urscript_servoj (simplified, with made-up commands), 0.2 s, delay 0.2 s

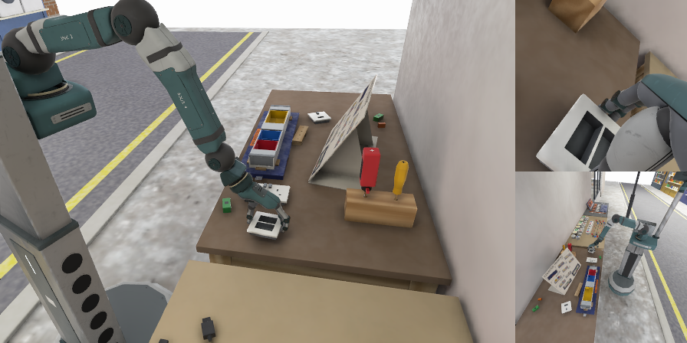R joints 75 71 87 -15 1, 235 -590 43, 1 0 -100, 25 -97 0, 83, tips 16 -2 125, 23 98 127, 6 95 125. Torso joints 865. Base. Camera -387 -978 688, 70 46 -54, 54 -84 -3
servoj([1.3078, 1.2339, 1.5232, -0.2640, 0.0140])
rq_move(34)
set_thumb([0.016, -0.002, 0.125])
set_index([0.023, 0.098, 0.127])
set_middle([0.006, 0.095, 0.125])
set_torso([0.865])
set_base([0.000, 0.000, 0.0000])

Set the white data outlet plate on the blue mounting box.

servoj([1.3070, 1.1835, 1.5606, -0.2491, 0.0146])
rq_move(73)
set_thumb([0.015, 0.009, 0.127])
set_index([0.023, 0.097, 0.127])
set_middle([0.006, 0.086, 0.125])
set_base([0.000, 0.000, 0.0005])
